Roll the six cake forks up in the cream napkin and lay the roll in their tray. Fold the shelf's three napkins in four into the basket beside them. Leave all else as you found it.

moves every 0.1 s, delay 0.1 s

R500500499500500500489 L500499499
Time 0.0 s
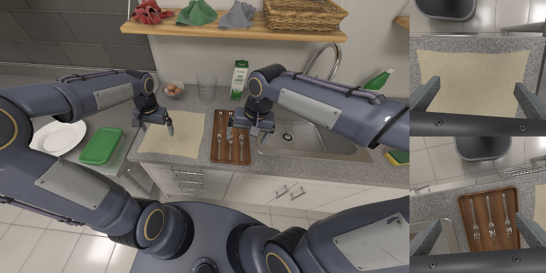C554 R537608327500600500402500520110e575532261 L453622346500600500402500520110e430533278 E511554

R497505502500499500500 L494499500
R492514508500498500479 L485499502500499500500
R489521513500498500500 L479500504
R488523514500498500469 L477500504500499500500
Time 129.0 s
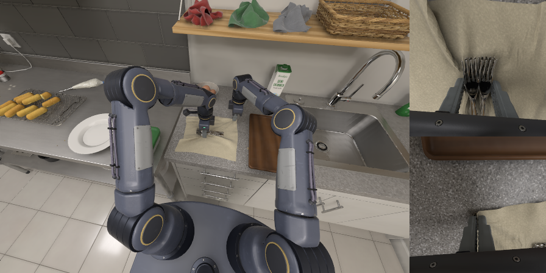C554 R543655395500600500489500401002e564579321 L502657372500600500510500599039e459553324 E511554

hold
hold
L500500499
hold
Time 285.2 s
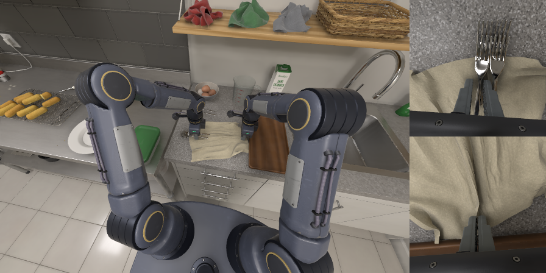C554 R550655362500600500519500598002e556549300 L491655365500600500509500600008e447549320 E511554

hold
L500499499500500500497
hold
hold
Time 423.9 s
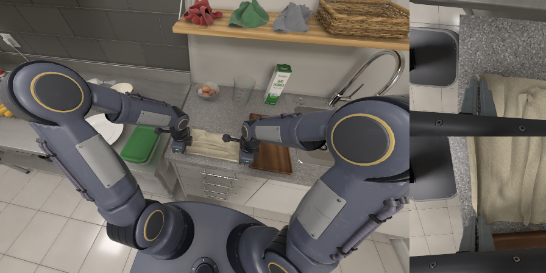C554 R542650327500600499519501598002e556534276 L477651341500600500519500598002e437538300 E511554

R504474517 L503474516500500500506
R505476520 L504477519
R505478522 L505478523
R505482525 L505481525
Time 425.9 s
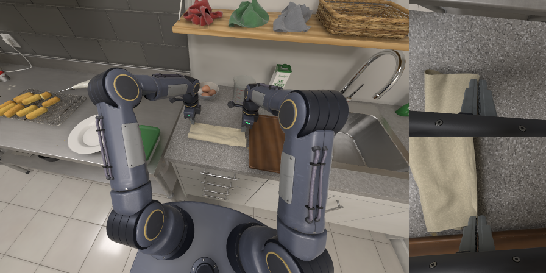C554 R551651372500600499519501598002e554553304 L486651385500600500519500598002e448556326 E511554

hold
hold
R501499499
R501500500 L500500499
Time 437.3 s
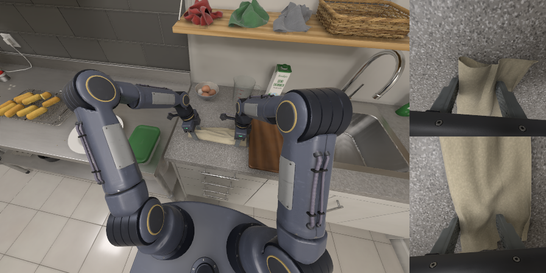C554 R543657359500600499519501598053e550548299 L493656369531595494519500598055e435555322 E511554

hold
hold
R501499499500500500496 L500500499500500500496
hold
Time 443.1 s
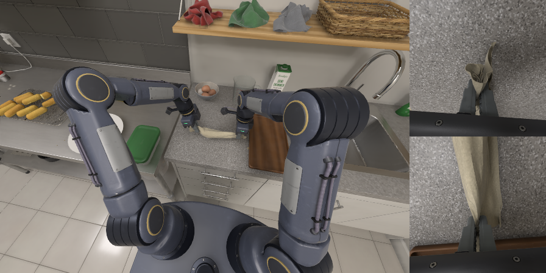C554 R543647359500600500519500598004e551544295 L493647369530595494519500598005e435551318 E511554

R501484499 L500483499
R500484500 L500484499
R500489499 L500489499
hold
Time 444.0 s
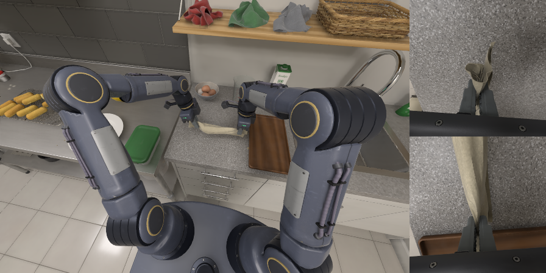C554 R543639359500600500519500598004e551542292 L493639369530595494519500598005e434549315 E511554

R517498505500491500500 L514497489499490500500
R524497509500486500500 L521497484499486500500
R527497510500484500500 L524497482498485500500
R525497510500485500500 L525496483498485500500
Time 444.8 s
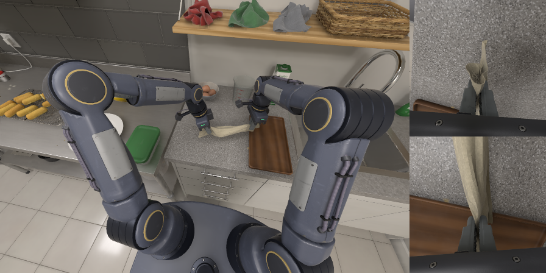C554 R558638367500600499486501599004e561545296 L508638359531595501485503599005e442543310 E511554

R520498509500485500500 L527498484498485500500
R521498509500485500500 L529498484498485499500
R520498509500485500500 L529498483499485499500
R518498509500485500500 L529498483499485499500
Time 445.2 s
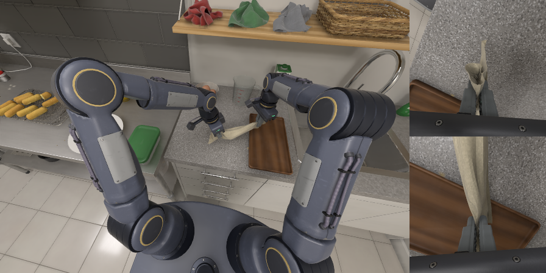C554 R567638371500600499464501593004e566548298 L520637353531595506464506593005e449540308 E511554

R517499508500485500500 L530498484499485499500
R517499508501484500500 L531499485498484499500
R516499507501485500500 L531499486498484499500
R516499507500485500500 L532499486499485498500
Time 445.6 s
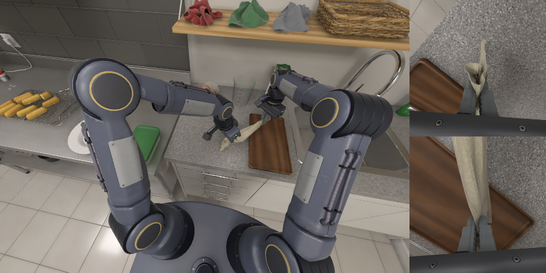C554 R575638375500600499444500583004e570552301 L533637346530595511444508583005e460538305 E511554

R515499507500485500500 L532499486499485498500
R514499506500485500500 L533499486499485499500
R514500505500485500500 L534499487499485499500
R514500505500485500500 L534500488499485498500
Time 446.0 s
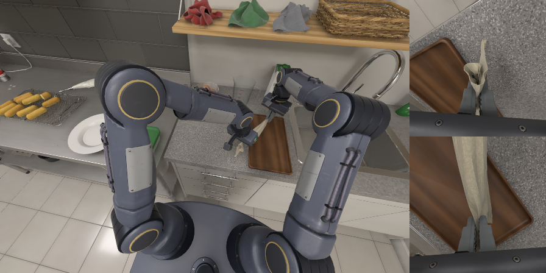C554 R581638378500600499427500568004e574555303 L547637341529595515427511568005e472538301 E511554

R512500505500485500500 L534501489499484498500
R511500504501485499500 L534501489499484498500
R511500503501485500500 L535500489500485498500
R512500502500485500500 L537500489500485498500
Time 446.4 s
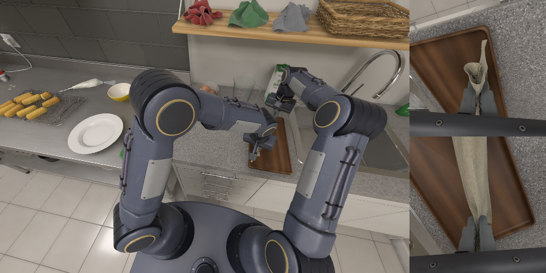C554 R587638380500600499414500550004e577558305 L561638337526594520414514549005e486540296 E511554

R513501502500485500500 L541500490500485498500
R512501501500484500500 L540501491499485498500e535518490
R509501501500485500500 L534501493500485498500e530517491
R505502500500488499500 L522502495500488498500e522513493
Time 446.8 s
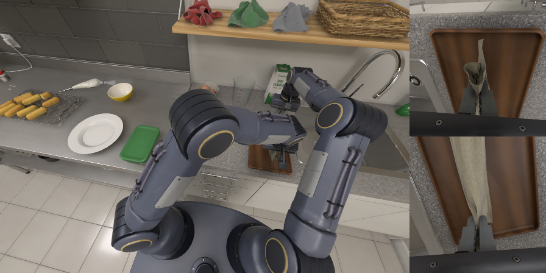C554 R592639381500600499405500530004e581561306 L578639333523594525406516529005e501546290 E511554

R501504500 L509505497
R498507499 L499508499
R496510500 L496510500
R496510500 L495509500
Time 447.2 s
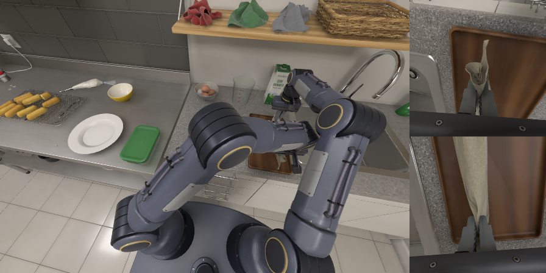C554 R594642382501600499402501519004e582563307 L584642332522594527403517519005e508550288 E511554

R494510500 L494510500
R492510500 L492510500
R491509501 L490509501
R490508501 L489509501
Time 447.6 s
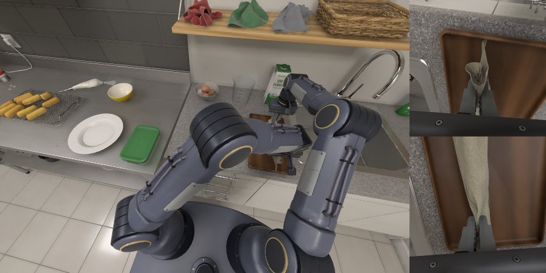C554 R592647382501600499402501520004e581564308 L582646332522594527403517519005e508550288 E511554

R489508501 L490508501
R489509501 L490508501
R490509501 L489508501
R491507501 L490508501
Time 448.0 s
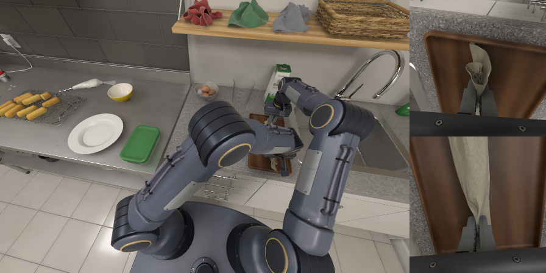C554 R588651383501600499402501520004e580565310 L579650333522594527403517519005e507550289 E511554

R491506500 L491507500
R492505500 L492505500
R492504500 L492504500
R494503500 L494502500
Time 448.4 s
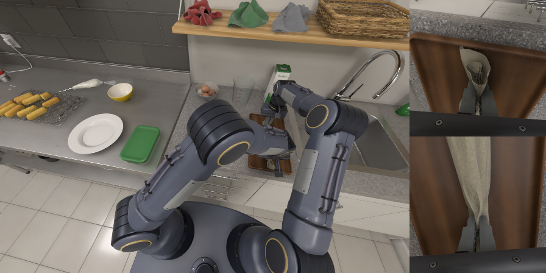C554 R585654383501600499402501520004e578566311 L575654334522594527403517519005e507550290 E511554

L497501500
hold
hold
hold
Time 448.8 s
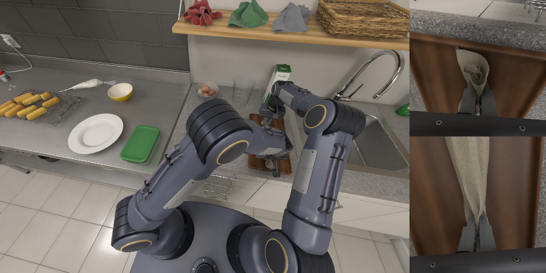C554 R584655384501600499402501520004e578566311 L574654334522593528403517519005e507550290 E511554

R499499500500500500532 L498500499500499500532
hold
hold
hold
R499499499
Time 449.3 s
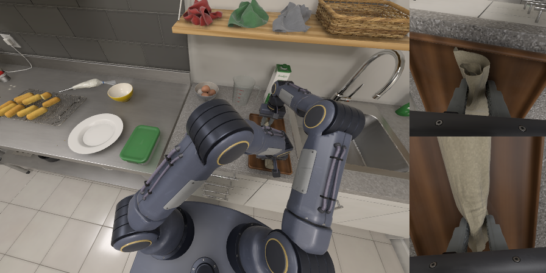C554 R584655384500600499402501520031e578567311 L574654334522594528403517519033e507550290 E511554

hold
R499496499 L499497499
R499490499 L498490498
R498481499 L497481496
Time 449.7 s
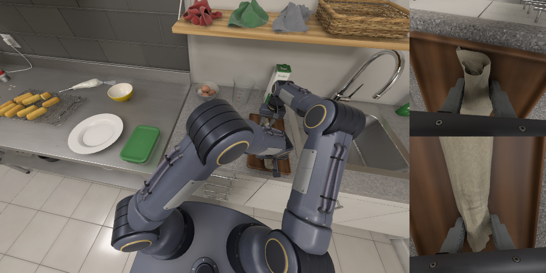C554 R584654384500600499402501520036e578567311 L574654334522594528403517518037e507550290 E511554

R498473499 L495473494
R499471499 L494471494
R500472499 L494472495
R500476498501500500500 L493478496500501501500
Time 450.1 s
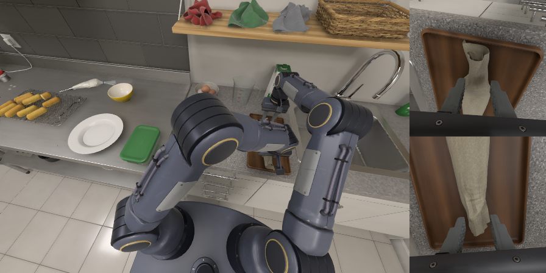C554 R584644384500600499402501520036e577563309 L572643332522593528403517518037e501545287 E511554

R501480498503500500500 L492483497500501502500
R503484494505500499500 L489486499500500502500
R506485490505500499500 L485488500500500502500
R509485485505500499500 L480488501499500503500
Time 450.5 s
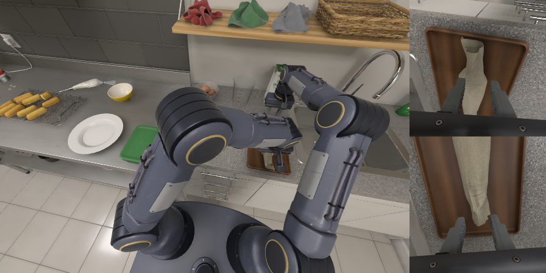C554 R585636382501600504402500520036e578558305 L568636331520594527403515519037e496541286 E511554

R512486481505500499500 L477489502499500503500
R515486477505500499500 L474489504500500503500
R517487474505500499500 L472489504500500503500
R520488471505500499500 L468490505500500503500
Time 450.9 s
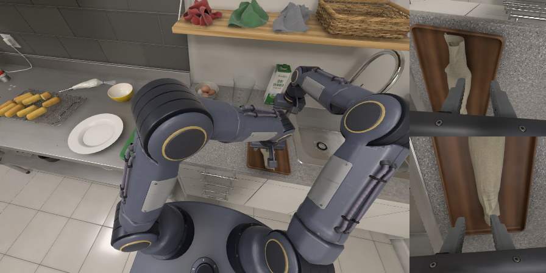C554 R591630374502599512402500519036e581549294 L559632333516595527403511519037e490538286 E511554

R522489468505500499500 L465491506500500503500
R524490465505500499500 L462492507500500503500
R526491462504500498500 L460492508
R527493459504500499500 L457493510499500503500
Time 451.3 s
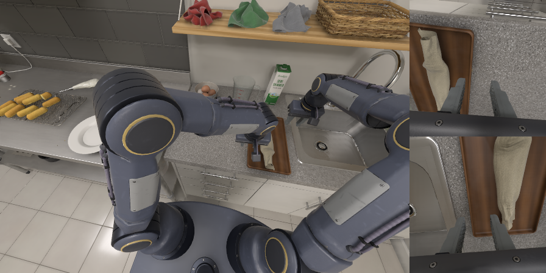C554 R601626360504598519402500519036e585541279 L544628336512596527402507520037e479534285 E511554

R527495458505500499500 L454494511
R522497466504500499500 L451495511500500503500
R510498482 L450495511500500503500
L448497514500499503500
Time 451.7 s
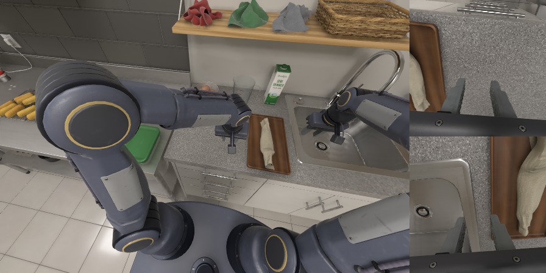C554 R611624346505597525402500519036e588536263 L524626341509596526402504520037e466531285 E511554

L446498515500500503500
L455498511500500503500
L477499504
hold
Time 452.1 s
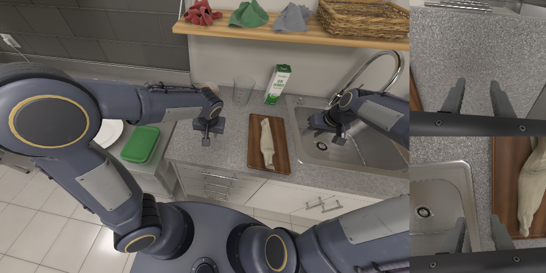C554 R612624345505597525402500519036e588536262 L505625346505597526402500519037e454530284 E511554

hold
hold
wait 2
L499499499
R498499499
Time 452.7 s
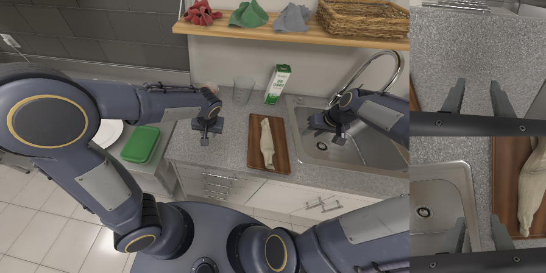C554 R612624345505597525402500519036e588536262 L505625346505597526402500519037e453530284 E511554

hold
L499499500
hold
E499498
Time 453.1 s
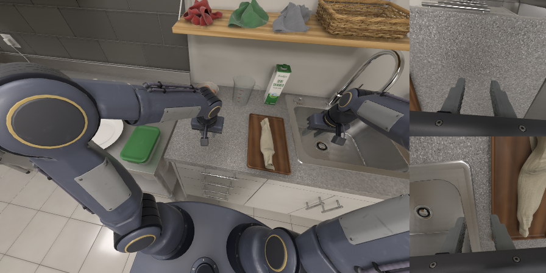C554 R611624345505597525402500519036e588536262 L505625346505597526402500519037e453530284 E511554

E487481
E467452
E446420
E435403
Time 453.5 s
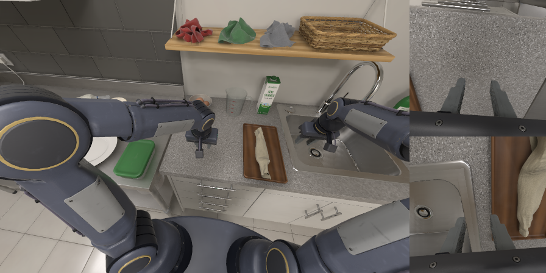C547 R603626352503597525401500512036e585538266 L497627345503597526401500512037e449532278 E507547

E438408
E455433
hold
hold
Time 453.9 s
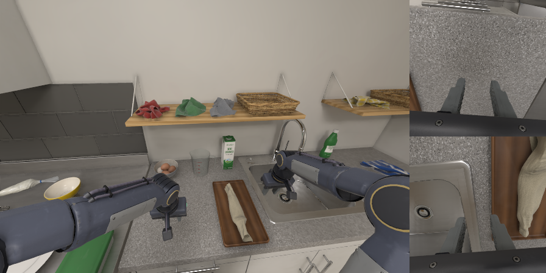C527 R571634369497597525401500488036e575546282 L470634336497597526401500488037e439539261 E493527

hold
hold
R500499499
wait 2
R499496499 L499496498
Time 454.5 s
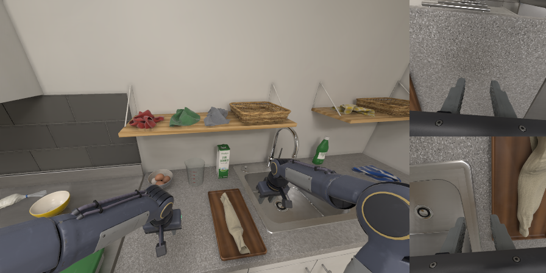C525 R568635370497597525401500486036e573546283 L467635336496597526401500485037e439540259 E492525

R499488499e502492500 L499489498e500491499
R499479499e502483500 L500480499e500482500
R500475499e501478500 L500476499e500478501
R500477499e500479500 L500477499e500479500
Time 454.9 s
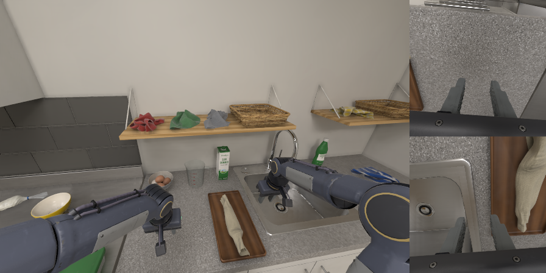C525 R568633370497597525401500486036e574548283 L467634335496596526401500485037e438541259 E492525

R500480499e500480501 L499480499e501479501
R499488499e500484503 L499488499e502483503
hold
L500500499
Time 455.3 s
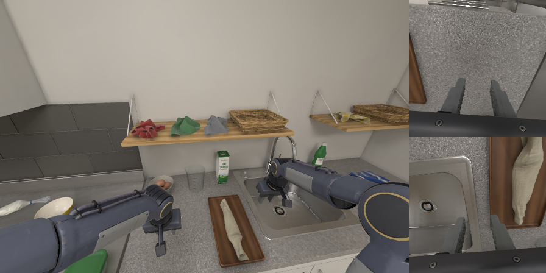C525 R568634370497597525401500486036e574547283 L467635336496597526401500485037e438541259 E492525

hold
hold
hold
L496482501502506503500
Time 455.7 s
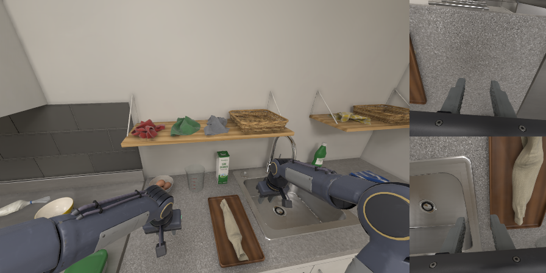C525 R568634370497597525401500486036e574547283 L467635335496597526401500485037e439540259 E492525

L493465503504513506500
L491458505504515507500
L491459507504516507500
L491461509504516507500
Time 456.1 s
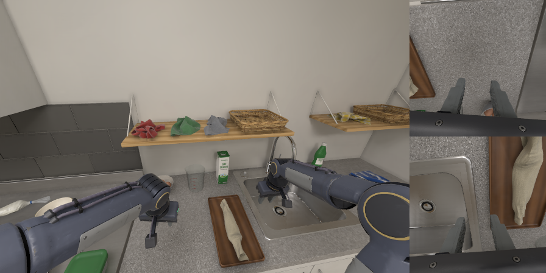C525 R568634370497597525401500486036e574547283 L464622338493595531400492502037e434540254 E492525

L490461510505516508497
L491463510505515508500
L491464511504515508500
L491465513504515508500
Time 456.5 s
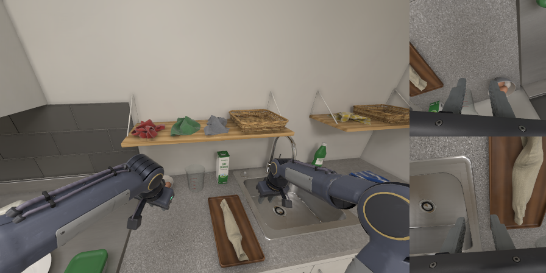C525 R568634370497597525401500486036e574547283 L461606342491592539405480525034e431540250 E492525

L491465514505515507500
L491467514505515507500
L490467514505515508500
L491469515505515508500
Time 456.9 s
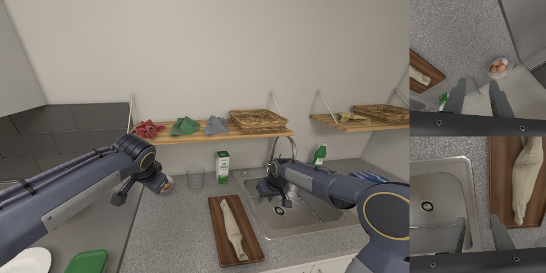C525 R568634370497597525401500486036e574547283 L457591348491588547416468543034e429540249 E492525

L491470516504515507500
L490471517504515509500
L489472518505513510500
L489473520505512511500
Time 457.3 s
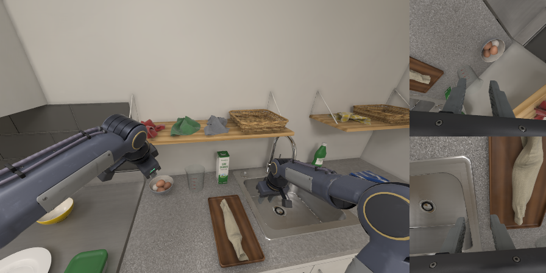C525 R568634370497597525401500486036e574547283 L453579356492584554432456558034e430540251 E492525

L489473521505512511500
L489474524505512511500
L489475526505512511500
L489476527505512511500
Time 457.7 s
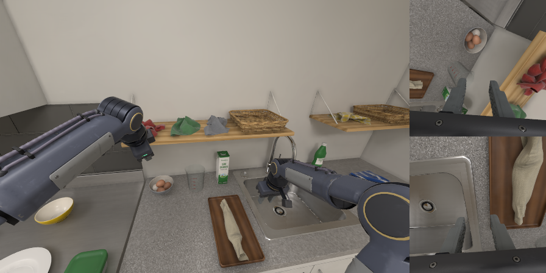C525 R568634370497597525401500486036e574547283 L448568366489578561451442565034e432541256 E492525

L489476528505512511500
L488477530505512511500
L488478531506512511500
L488479532506512511500
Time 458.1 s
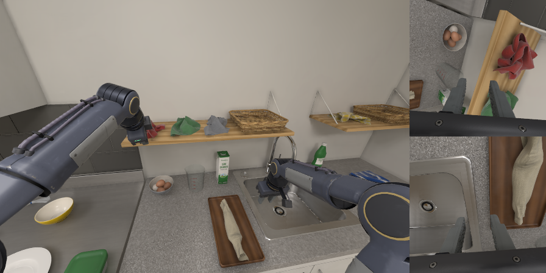C525 R568634370497597525401500486036e574547283 L444558379488572568473432568034e435542265 E492525

L489482530505511510500
L492489518503507506500
L497495506
hold
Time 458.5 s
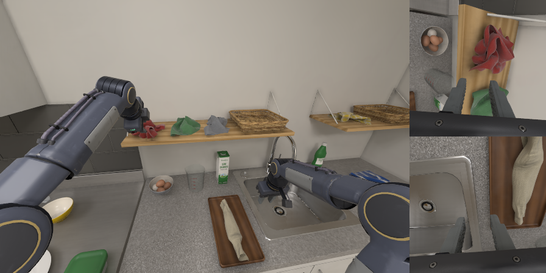C525 R568634370497597525401500486036e574547283 L440552389490567573490426566034e437545275 E492525

hold
hold
hold
L500501501502494495500
L500503502503489491500
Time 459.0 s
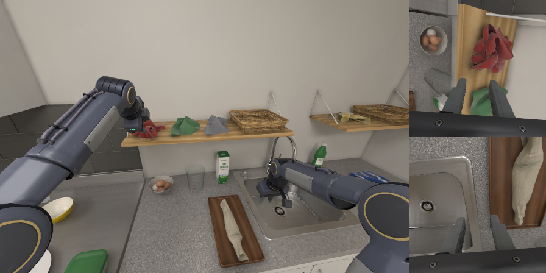C525 R568634370497597525401500486036e574547283 L440552389490567574490426566034e437545275 E492525

L501504503504486488500
L501503503504486488500
L501503502504486488500
L500503502504487488500
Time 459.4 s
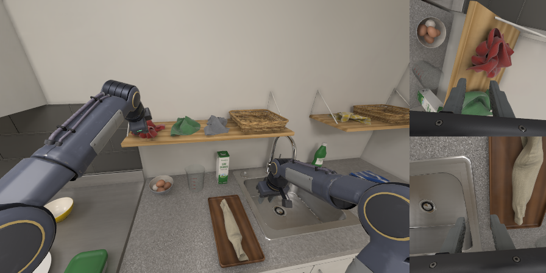C525 R568634370497597525401500486036e574547283 L440554391486565575467426558034e438545275 E492525

L500504502504486488500
L500504503503486488497
L501504503503487488500
L500504503504487488500
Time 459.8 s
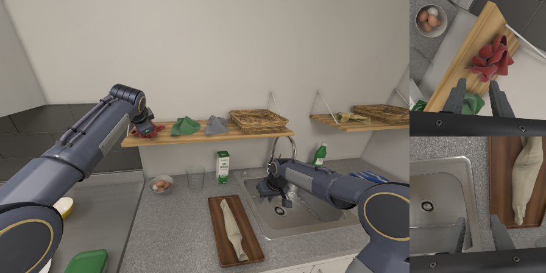C525 R568634370497597525401500486036e574547283 L441556393482564575443431545034e441545276 E492525

L500504502504486488500
L501504501504486488500e511501504
L501503502504486488500e511501504
L500503502504487489500
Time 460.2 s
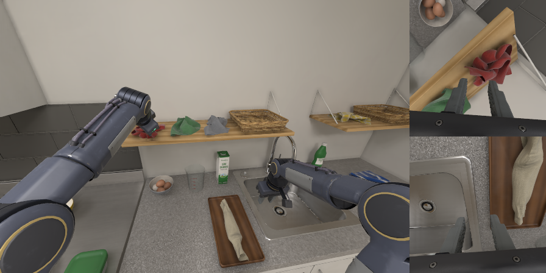C525 R568634370497597525401500486036e574547283 L441557394478563574424441528031e444545277 E492525

L500504503504487488500
L500505502503486488500
L501504502503486488500
L501504502504487488500
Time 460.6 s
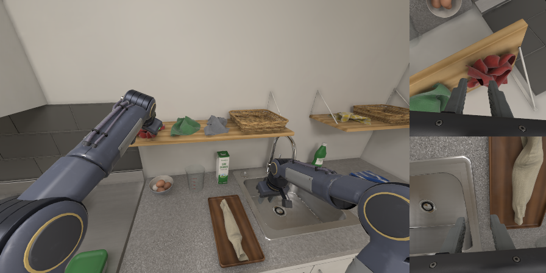C525 R568634370497597525401500486036e574547283 L442560396474563573411455508031e447546279 E492525

L500504502504487488500
L500504502504486488500
L500504502504486488500
L500504502504486488500
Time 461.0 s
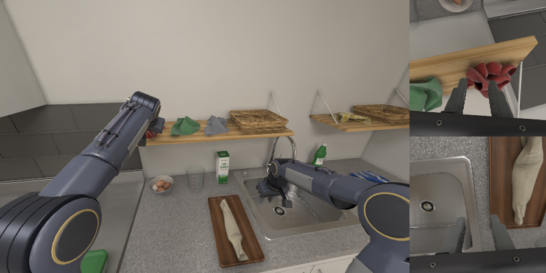C525 R568634370497597525401500486036e574547283 L442562397471564571405471487031e450548281 E492525

L500504502504486488500
L501504502503487489500
L501504502503487489500
L500504502504487489500
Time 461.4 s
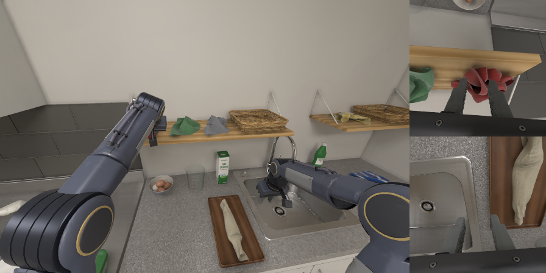C525 R568634370497597525401500486036e574547283 L443564399468566568406489467031e453550284 E492525

L499503500503492493500
L499500499501497497500
hold
hold
